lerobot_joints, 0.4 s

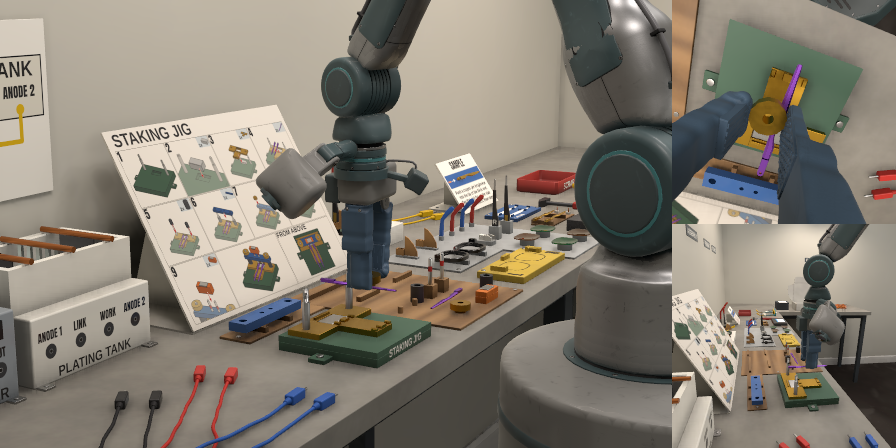R joints -8 21 125 -1 33 -19, 454 60 86, 1 -1 -100, -46 89 -1, 28. Torso joints 139. Base. Camera -689 866 454, 81 -55 -21, -56 -83 -1
{"j1.pos": -8.2, "j2.pos": 21.3, "j3.pos": 125.1, "j4.pos": -0.8, "j5.pos": 33.1, "j6.pos": -18.7, "grip.pos": 31, "t1.pos": 139.4, "forward.pos": 0.0, "left.pos": 0.0, "turn_left.pos": 0.0}

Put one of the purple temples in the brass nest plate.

{"j1.pos": -9.4, "j2.pos": 25.3, "j3.pos": 127.2, "j4.pos": 0.0, "j5.pos": 27.3, "j6.pos": -18.4, "grip.pos": 0, "t1.pos": 139.4, "forward.pos": 0.2, "left.pos": 0.0, "turn_left.pos": 0.0}
